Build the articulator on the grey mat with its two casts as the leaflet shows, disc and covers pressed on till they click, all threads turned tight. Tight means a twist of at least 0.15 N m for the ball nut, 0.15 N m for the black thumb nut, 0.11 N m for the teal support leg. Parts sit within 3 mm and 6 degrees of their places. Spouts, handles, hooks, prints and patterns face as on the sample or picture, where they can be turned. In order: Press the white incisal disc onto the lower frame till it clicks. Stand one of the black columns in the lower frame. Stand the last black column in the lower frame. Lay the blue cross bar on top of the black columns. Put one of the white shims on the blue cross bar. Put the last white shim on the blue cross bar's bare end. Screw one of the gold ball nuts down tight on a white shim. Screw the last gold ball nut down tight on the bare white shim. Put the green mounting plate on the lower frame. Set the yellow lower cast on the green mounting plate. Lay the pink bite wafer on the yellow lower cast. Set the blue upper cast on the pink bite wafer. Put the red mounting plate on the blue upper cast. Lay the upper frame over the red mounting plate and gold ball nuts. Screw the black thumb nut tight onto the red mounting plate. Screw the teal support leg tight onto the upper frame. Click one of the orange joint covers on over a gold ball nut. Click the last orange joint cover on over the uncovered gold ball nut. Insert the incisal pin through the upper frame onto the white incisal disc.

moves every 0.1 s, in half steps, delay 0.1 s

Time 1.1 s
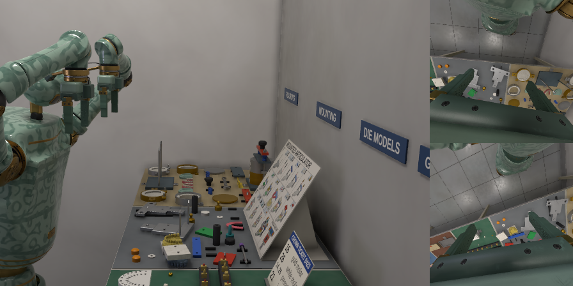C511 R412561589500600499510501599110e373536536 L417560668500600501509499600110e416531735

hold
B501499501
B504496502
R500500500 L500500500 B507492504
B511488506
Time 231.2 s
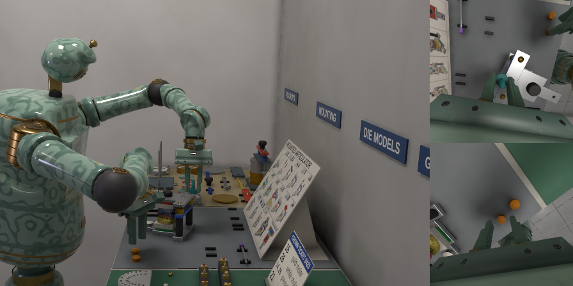C511 R454636579501600499455500411035e452578507 L488610620499598480400501508023e458543693

L474502503e494490508
L488502502
hold
hold
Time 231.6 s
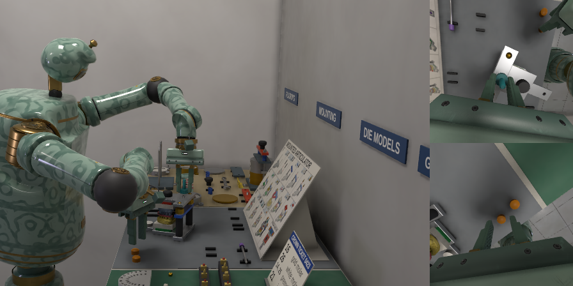C511 R454636579501600499455500411035e452578507 L483611621499598481400500508023e456541696

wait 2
L498502500502500502500
L496506500
L496510500502500502500
L496510500
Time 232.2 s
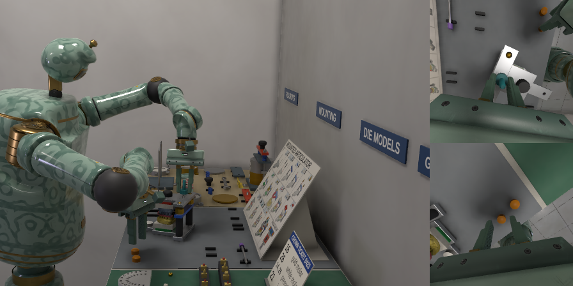C511 R454636579501600499455500411035e452578507 L483612621497598482400499508023e457541695

L498508500
L498508500
L498508500
hold
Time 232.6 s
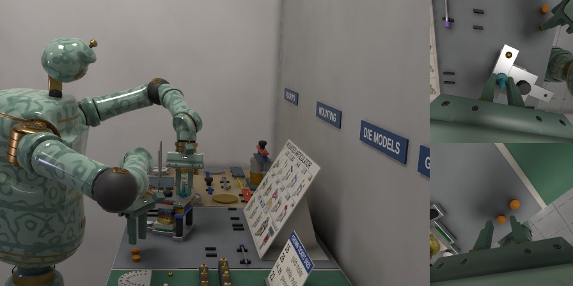C511 R454636579501600499455500411035e452578507 L483614621497598482400498508023e457542695

hold
L500500500
hold
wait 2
L498498500500500500511
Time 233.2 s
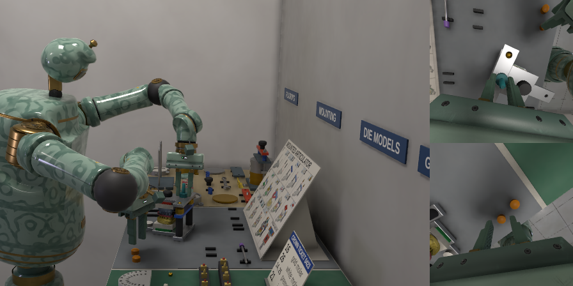C511 R454636579501600499455500411035e452578507 L483614621497598482400498508023e457542695

hold
hold
L500500500
L500500500504500498500
L498500500514500496500
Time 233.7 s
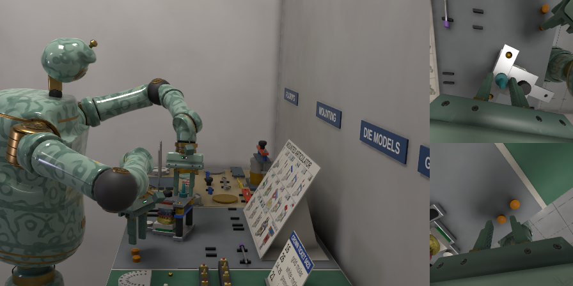C511 R454636579501600499455500411035e452578507 L483614621497598482400498508034e457542695

L498498498520500497500
L498496498524500497500
L500498500520484497500
L500498500510444498500
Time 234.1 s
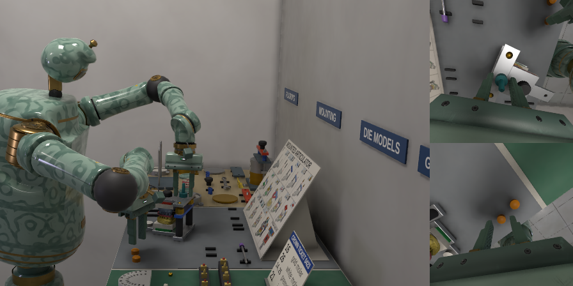C511 R454636579501600499455500411035e452578507 L483614621499600495400499507034e457538687

L500498500504410500500
L498500500500396500500
L498500500500394500500
L498498500500396500500
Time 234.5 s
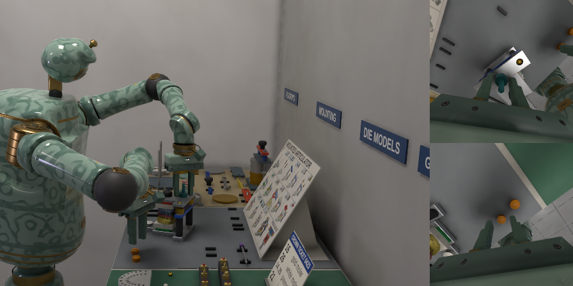C511 R454636579501600499455500411035e452578507 L483614620500600500413500451034e457537684

L500498500500396500500
L498500500500394500500e498496502
L498500500500394500500
L498500500500394500500
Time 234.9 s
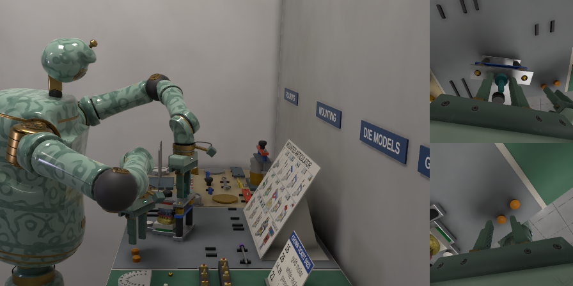C511 R454636579501600499455500411035e452577507 L483614620500600500473500404034e458537684

L500500500500394500500
L500498502500396500500
L498498502500396500500
L498500500500394500500e498496500
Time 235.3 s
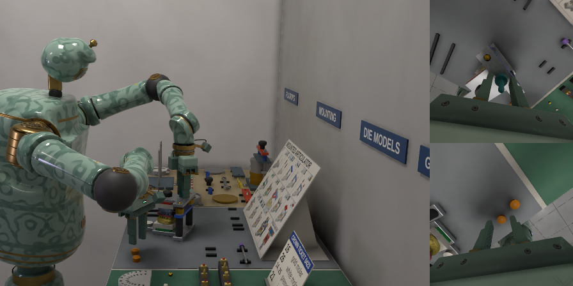C511 R454636579501600499455500411035e452577507 L483614621500600500550500413034e458538685

L500500500500394500500
L500498500500394502500
L500498500498394500500
L498500500500396500500
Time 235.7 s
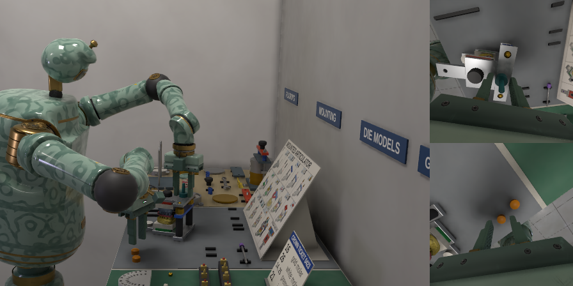C511 R454636579500600499455500411035e453578507 L483614621500600500597500476034e457537684

L498498500500412500500
L498498500500452500500
hold
hold
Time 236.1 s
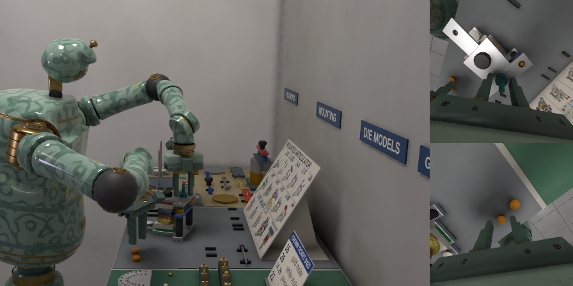C511 R454636579501600499455500411035e453578507 L483614621500600500594500535034e458538685

L500500500500500500479
hold
hold
hold
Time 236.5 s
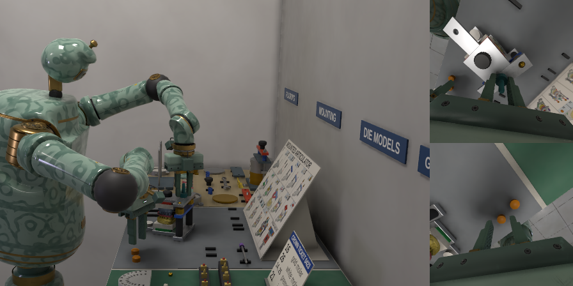C511 R454636579501600499455500411035e453578507 L483614621500600500593500536023e458538685

L498500500500504500500
L498500500500536500500
L498500500500578500500
L498500500500600500500
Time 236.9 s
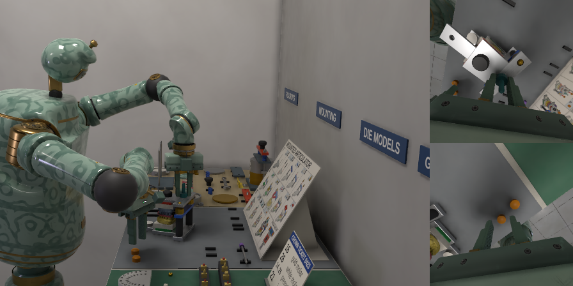C511 R454636579501600499455500411035e453578507 L483614621500600500599500517023e458538685

L498500500500606500500
L500500500500606500500
L500500500500604498500
L498500500500606498500
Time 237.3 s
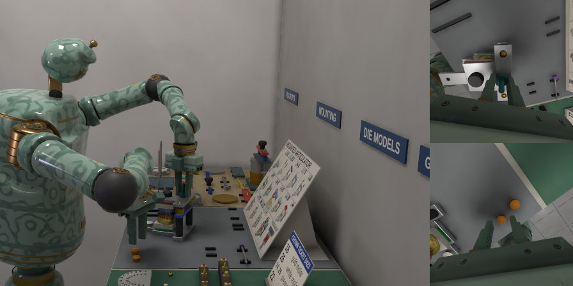C511 R454636579501600499455500411035e453578507 L483614621499600500581500442023e458538685

L498500500500606498500
L498502500500606498500
L498502500500606498500
L498500500500606500500
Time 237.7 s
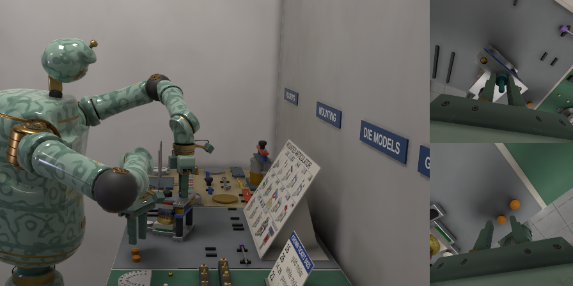C511 R454636579501600499455500411035e453578507 L483614621500600500515500401023e458538685

L498500500500606500500
L500500500500606500500
L500500500500606498500
L500500500500606498500
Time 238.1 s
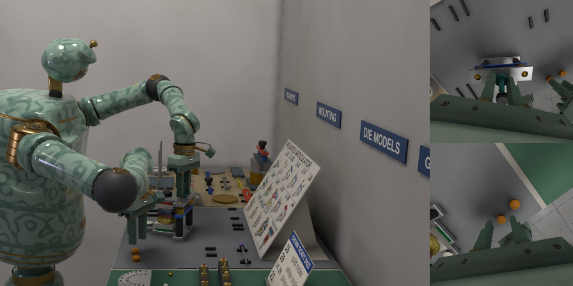C511 R454636579501600499455500411035e453578507 L483614621499600500440499420023e458538685

L500502500500606498500
L500502500500606498500
L500500500500606498500
L500500500500606498500
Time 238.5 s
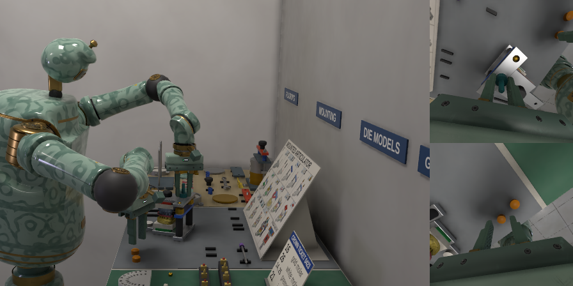C511 R454636579501600499455500411035e453578507 L483614621499600500401499488023e458538685

L500500500500606498500
L500500500500606498500
L500500500500606498500
L500500500498606498500
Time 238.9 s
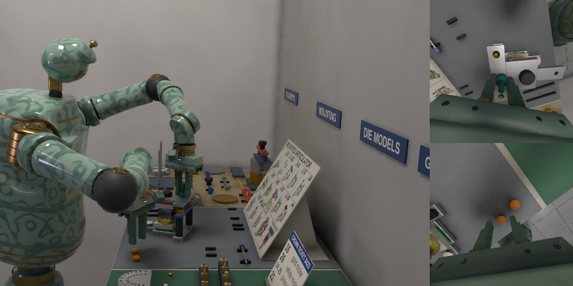C511 R454636579501600499455500411035e453578507 L483614621499600500422499563023e458538684

L500500500498606498500
L500500500500606498500
L500500500500606498500
L500500500500606500500
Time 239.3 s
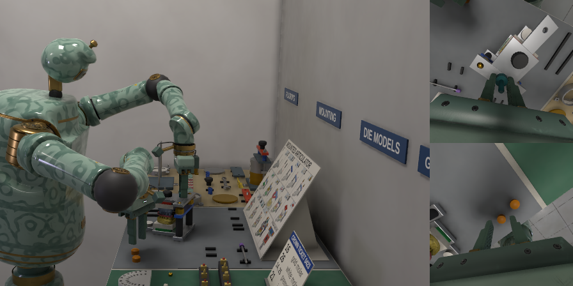C511 R454636579501600499455500411035e453578507 L483614621500600500491500600023e458538684

L500500500500602500511
L500500500500570500500
hold
L498498500500470500500
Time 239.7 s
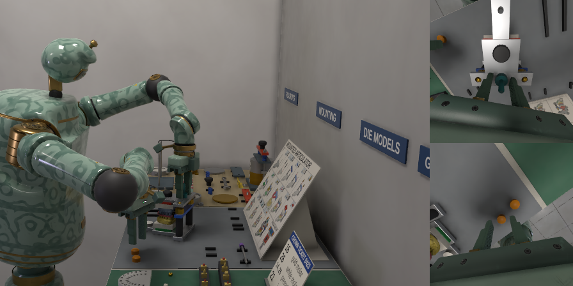C511 R454636579501600499455500411035e453578507 L483614621500600500549500587034e458538684

L498498500500422500500
L498498500500398500500e498494498
L498500500500394500500
L500500500500394500500
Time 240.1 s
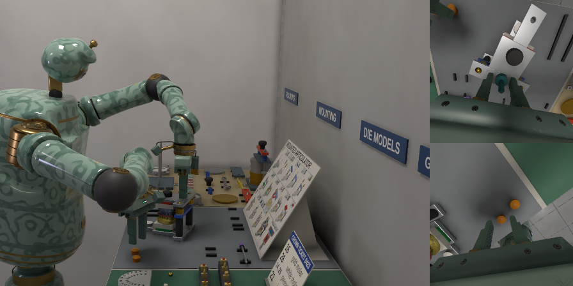C511 R454636579501600499455500411035e452578507 L483614621500600500494500600034e458537684

L500500500500394500500
L500498500500394500500
L498498500500394500500
L498498500500394500500
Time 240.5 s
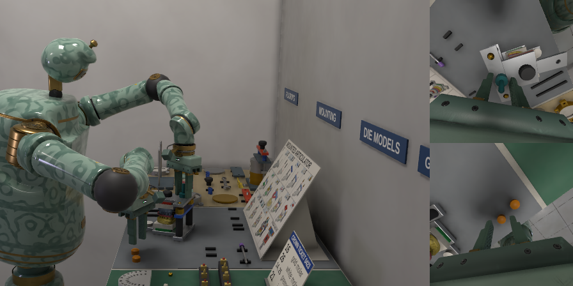C511 R454636579501600499455500411035e452578507 L483614620500600500424500565034e458537684

L498500500500394500500
L500500500500394500500
L500498502500394500500
L498498502500394500500e498494498
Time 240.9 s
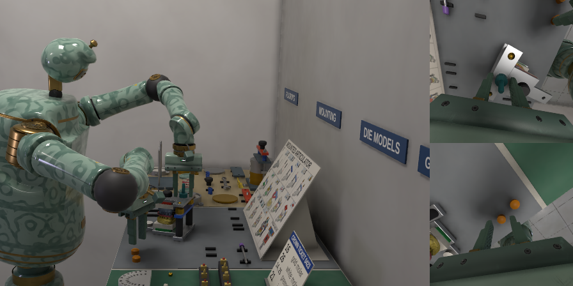C511 R454636579501600499455500411035e452578507 L483614620500600500400500491034e458538685

L498500500500394500500
L500500498500394500500
L500498500500394500500
L498498500500394500500
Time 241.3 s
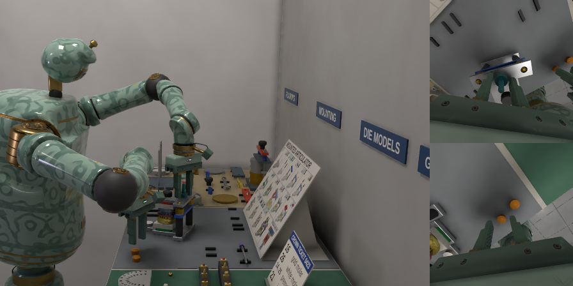C511 R454636579501600499455500411035e453578507 L483614620500600500437500422034e457537684

L498500500500394500500
L498500500500396500500
L500498500500394500500
L500498500500394500500e498494498
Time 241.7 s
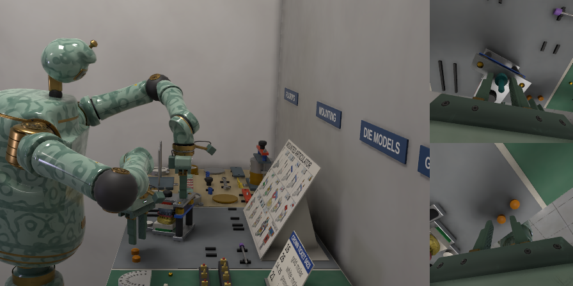C511 R454636579501600499455500411035e453578507 L483614620500600500512500401034e458538685

L498500500500394502500
L498500500500394502500
L500500502500394500500
L500498502500394500500
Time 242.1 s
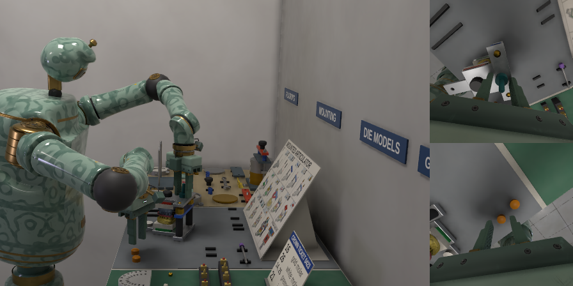C511 R454636579501600499455500411035e452577507 L483614620500600500580500439034e458537684

L498498500500394500500
L498500500500394500500
L498500500500396500500e498494496
L500500500500430500500
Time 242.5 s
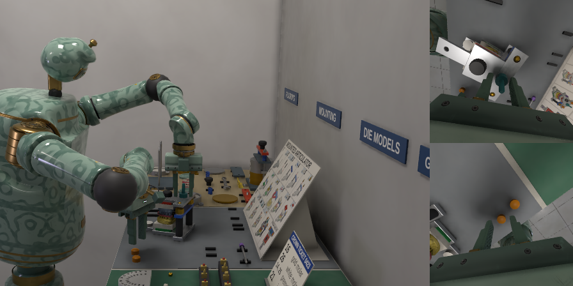C511 R454636579501600499455500411035e452577507 L483614621500600500599500515034e458538685

L500498500500474500500
hold
L498498500500500500500
hold
L498500500500500500479
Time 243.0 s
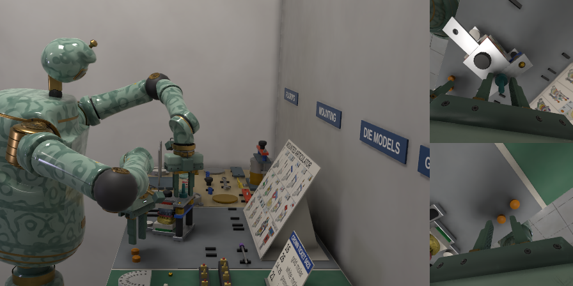C511 R454636579501600499455500411035e452578507 L483614621500600500593500536034e457537684

hold
hold
hold
L500500500500504500500
L500500500500536500500
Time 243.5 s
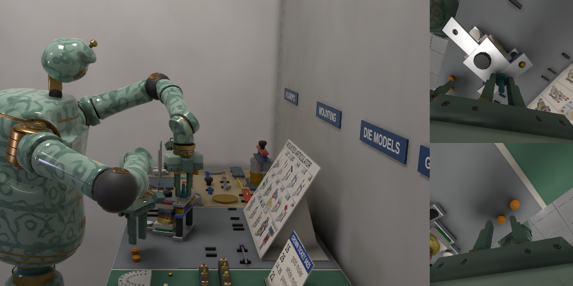C511 R454636579501600499455500411035e452578507 L483614621500600500593500536024e457537684

L500500500500578500500
L498500500500600500500
L498500500500604500500
L498500500500606498500
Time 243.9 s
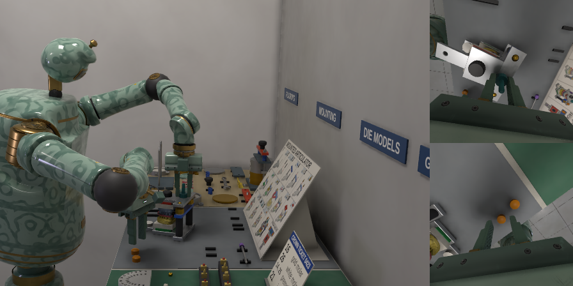C511 R454636579501600499455500411035e452578507 L483614621500600500599500488024e457537684

L500500500500608498500
L500500500500606498500
L500500500500606498500
L500500500500606498500
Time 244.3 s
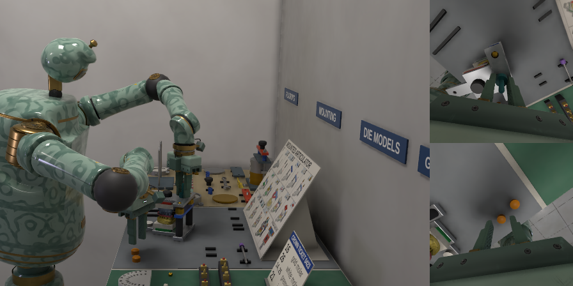C511 R454636579501600499455500411035e452578507 L483614621500600500561500420024e457537684

L500500500500606498500
L500500500500606498500
L500500500500606498500
L500500500500606498500
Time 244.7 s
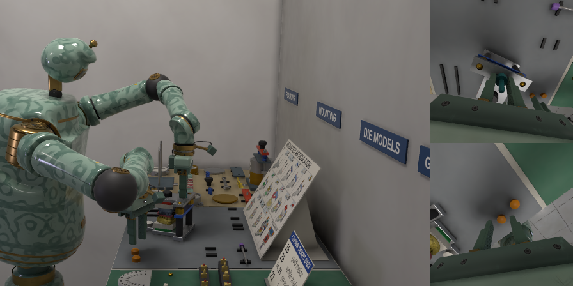C511 R454636579501600499455500411035e452578507 L483614621500600500485500401024e458537685

L500500500500604498500
L500500500500606498500
L500500500500606498500
L500500500500606498500
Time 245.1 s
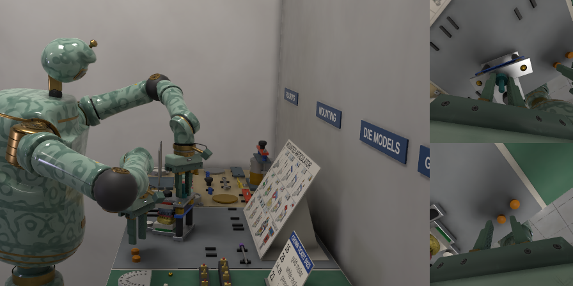C511 R454636579501600499455500411035e452578507 L483614621499600500419499442024e458538685

L500500500500606498500
L500500500500606498500
L500500500500606498500
L500502500500606496500
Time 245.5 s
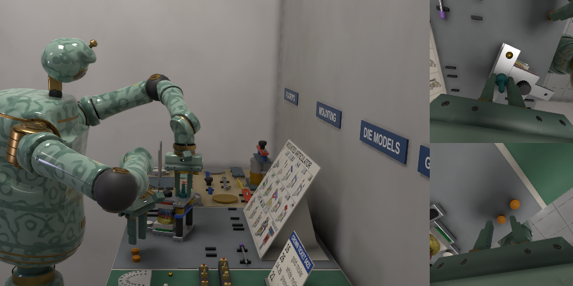C511 R454636579501600499455500411035e452578507 L483614621499600500402499517024e458538684

L500502500500606496500
L500500500500606498500
L500500500498606500500
L498500500498606500500
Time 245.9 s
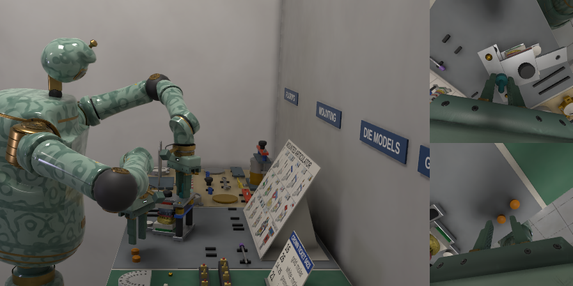C511 R454636579501600499455500411035e452578507 L483614621500600501444499583024e458537684

L498500500500606498500
L498500500500606498500
L500500500500604500510
L500500500500570500500
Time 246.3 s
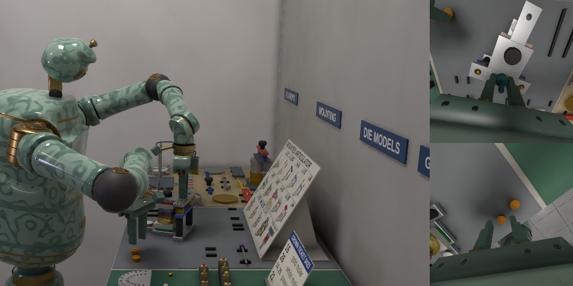C511 R454636579501600499455500411035e452578507 L483614621500600500521500598024e458538685

hold
L498498500500504498500
L498498500500498500500
L500498500500464500500
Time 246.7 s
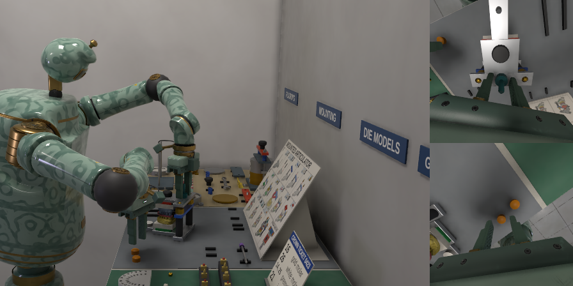C511 R454636579501600499455500411035e452578507 L483614621500600500550500587034e458538685

L500500500500422500500
L498500500500400500500
L498498500500394500500
L498498500500394500500e498494498
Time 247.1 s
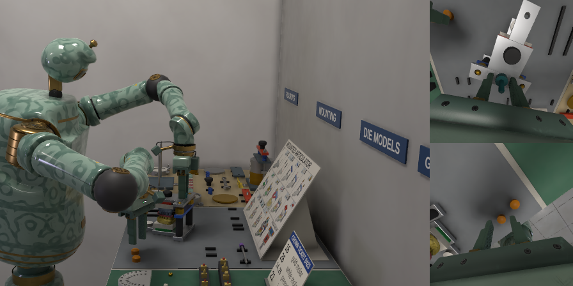C511 R454636579501600499455500411035e452578507 L483614620500600500504500600034e458538685

L500500500500394500500
L500500500500394500500
L498500500500394500500
L498498500498394500500
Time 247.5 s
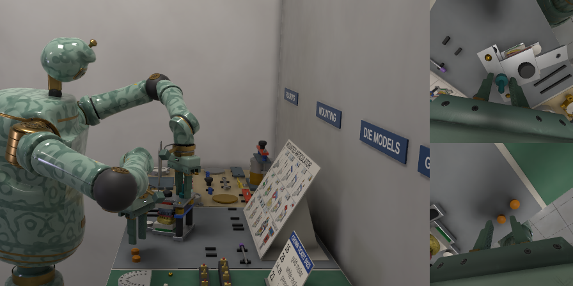C511 R454636579501600499455500411035e452577507 L483614620500600501431500572034e458537684

L498498500498394500500
L500500502500394500500
L500500500500394502500e498494496
L498500500500394502500
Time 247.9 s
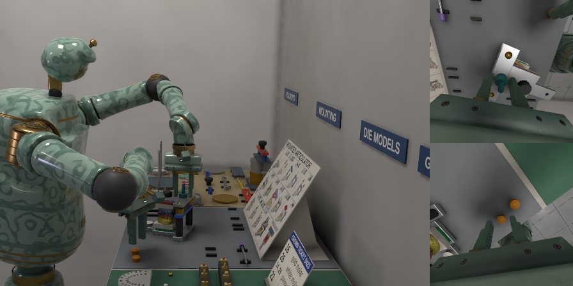C511 R454636579501600499455500411035e452577507 L483614621500600500400500501034e458538685

L498498500500394500500
L498498500500396500500
L500498500500396500500
L500498500500394500500
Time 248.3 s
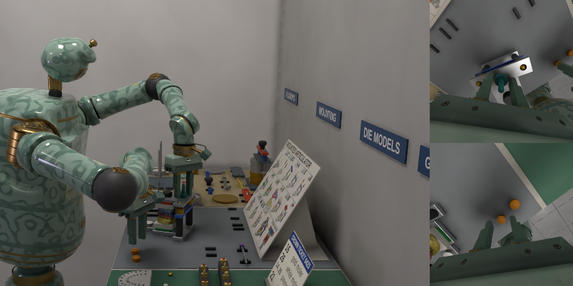C511 R454636579501600499455500411035e452577507 L483614621500600500430500429034e457537684

L500498500500394500500
L498500500500394500500
L498500500500394500500
L500500500500394500500
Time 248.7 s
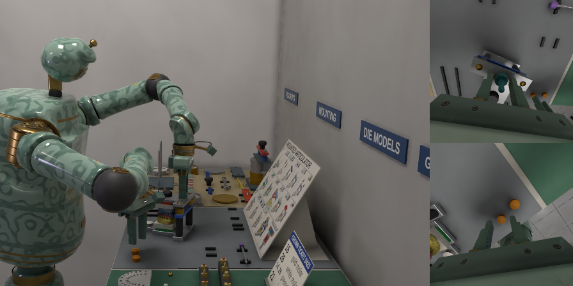C511 R454636579501600499455500411035e452577507 L483614620500600500502500400034e457537685

L500498500500394502500
L498498500500394502500
L498500502500394500500
L498500502500396500500e498494498
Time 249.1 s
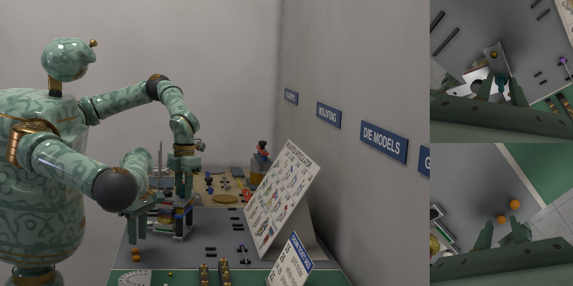C511 R454636579501600499455500411035e452577507 L483614620500600500573500432034e458538685

L500500500500394502500
L500498498500394502500
L498498500500398500500
L498500500500430500500
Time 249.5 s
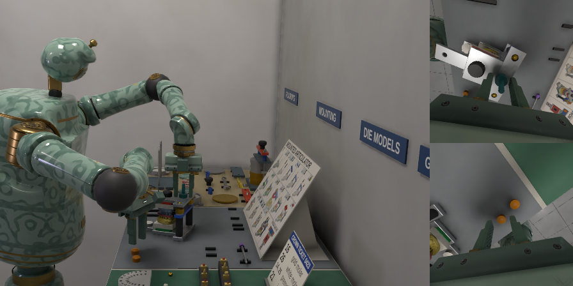C511 R454636579501600499455500411035e452577507 L483614620500600500600500505034e458537684

L500500500500472500500
hold
hold
L498498500500502500479
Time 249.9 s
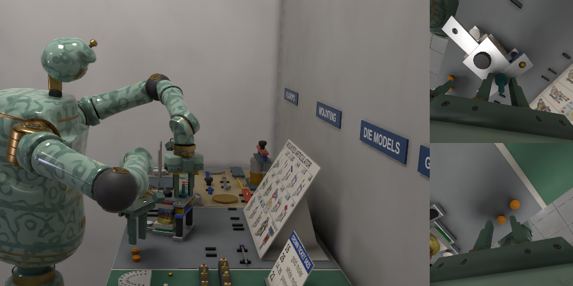C511 R454636579501600499455500411035e452577507 L483614620500600500593500536034e458537684

hold
hold
hold
L498498500500502500500
L498500500500536500500
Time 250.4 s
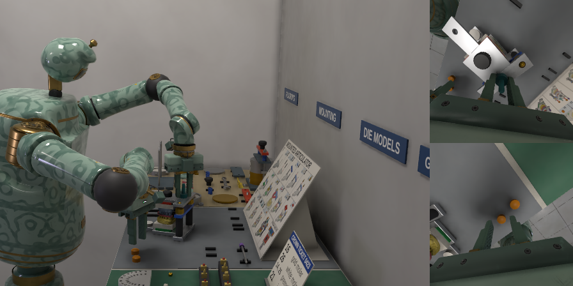C511 R454636579501600499455500411035e452577507 L483614620500600500593500536024e458537684

L498500500500578500500
L498500500500600500500
L498500500500606500500
L500500500500606498500
